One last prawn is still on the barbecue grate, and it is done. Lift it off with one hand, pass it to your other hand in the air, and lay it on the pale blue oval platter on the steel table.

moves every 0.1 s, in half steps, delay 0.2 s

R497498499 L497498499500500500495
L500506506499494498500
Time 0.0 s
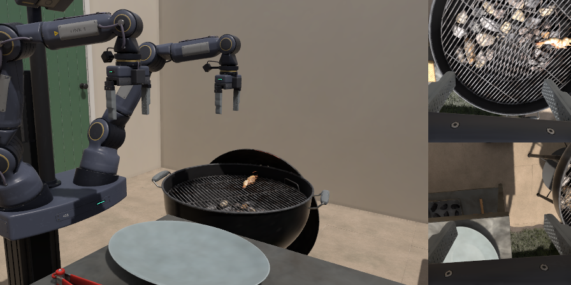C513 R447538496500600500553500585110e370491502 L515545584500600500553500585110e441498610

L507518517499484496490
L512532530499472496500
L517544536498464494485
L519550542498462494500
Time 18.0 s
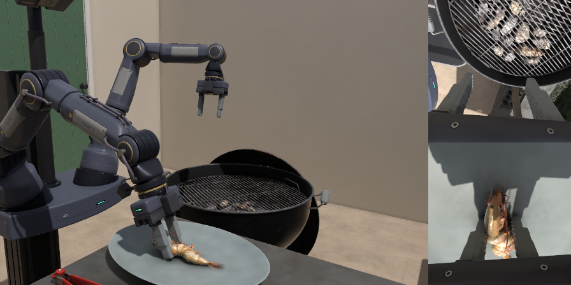C513 R485600429534593484546499589030e401519476 L498551596490597478592500460066e426494624

R497498499500500500522
hold
hold
hold
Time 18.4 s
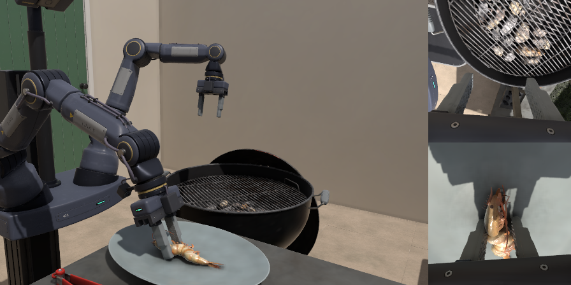C513 R485600429533593484546499589030e402519477 L498551597490597478592500460066e426494624

hold
hold
R498494501500500500514
R496472501
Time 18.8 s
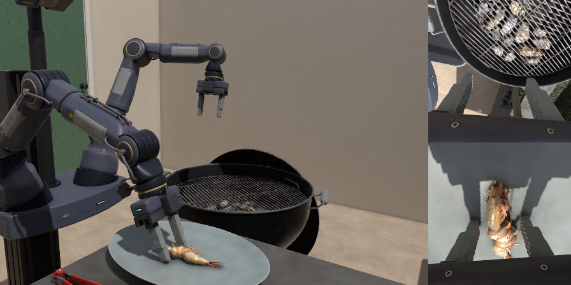C513 R485600429533593484546499589052e402519477 L498551597490597478592500460066e426494624

R494446502
R488422507
R481410512
R471402518
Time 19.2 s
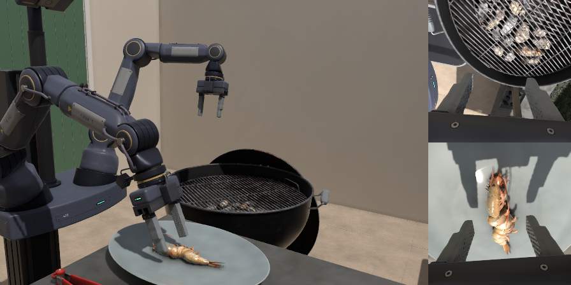C513 R484593429533593484546499589066e400517478 L498551596490597478592500460066e426494624

R459410523
R458428525
R463450521
R477472511
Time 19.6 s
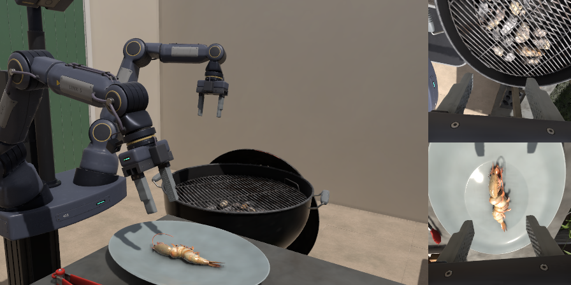C513 R478573433534593484546499589066e392508482 L498551597490597478592500460066e426494624

R491490504
hold
hold
hold
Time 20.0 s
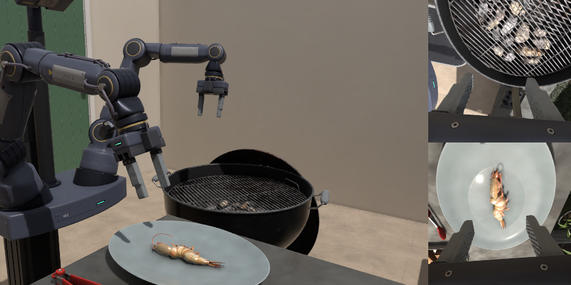C513 R474569436533593484546499589066e387503484 L498551596490597478592500460066e426494624

hold
hold
hold
hold
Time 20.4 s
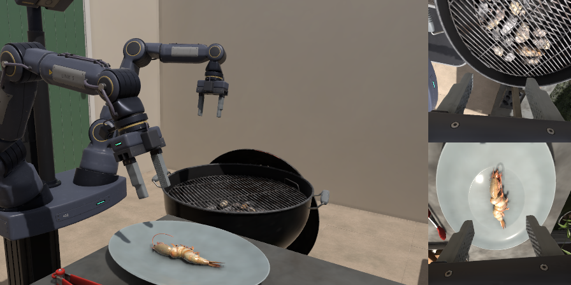C513 R474569436533593484546499589066e387503484 L498551596490597478592500460066e426494624

hold
hold
hold
hold
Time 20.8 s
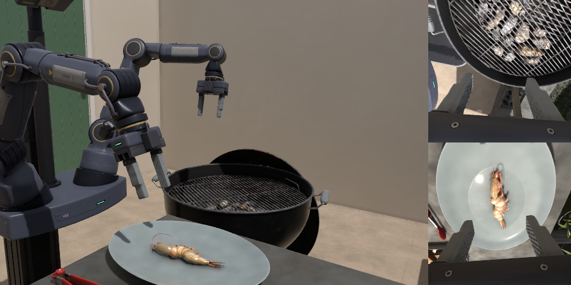C513 R474569436533593484546499589066e387503484 L498551596490597478592500460066e426494624

hold
hold
hold
hold
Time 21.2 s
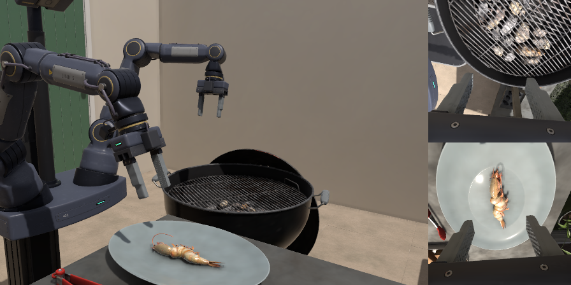C513 R474569436533593484546499589066e387503484 L498551596490597478592500460066e426494624

done
